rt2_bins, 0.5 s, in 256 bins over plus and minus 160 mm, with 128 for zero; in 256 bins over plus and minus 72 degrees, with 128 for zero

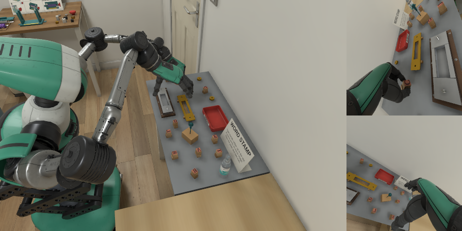R 568 -21 275, 0 0 -100, 100 0 0, 96, tips 15 -12 123, 21 106 124, 4 106 125, -13 107 122, -28 104 102. L 629 317 59, 17 16 -97, -70 72 -1, 6, tips 15 -31 124, 16 -59 125, 7 -45 63, -10 -43 56, -22 -42 51. Camera 520 -605 765, 6 69 -72, 99 -10 -1

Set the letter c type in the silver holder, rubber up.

0 128 128 128 128 128 128 0 128 128 128 128 128 128 128 128 128 128 128 128 128 128 128 136 130 131 103 152 137 255 128 128 128 128 128 128 128 128 128 128 128 128 128 128 128
